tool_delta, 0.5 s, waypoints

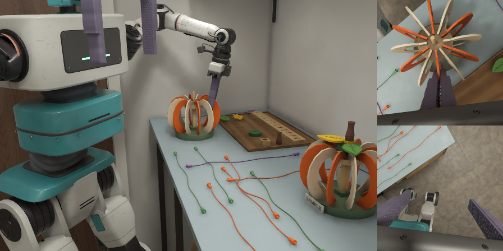R -106 55 591, 0 100 0, -48 0 -88, 128. L 80 328 1297, -20 98 6, 32 0 95, 3. Base. Camera 459, -1 30 95, 100 2 0

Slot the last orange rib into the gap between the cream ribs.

L498500508500500500517 B500500500
